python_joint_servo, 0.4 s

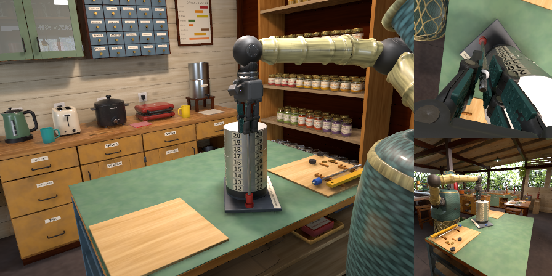R joints 124 23 86 103 -57 -92 -16, 594 74 292, 0 1 -100, 99 10 0, 12. Torso joints 537. Camera -212 561 529, 88 -38 -27, -41 -91 -6
arm.servo_j([2.171, 0.406, 1.507, 1.800, -0.993, -1.608, -0.283])
arm.gripper.move(0.012)
torso.move(0.537)

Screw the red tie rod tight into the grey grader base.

arm.servo_j([2.289, 0.387, 1.363, 1.799, -0.903, -1.517, 0.493])
arm.gripper.move(0.000)
torso.move(0.538)
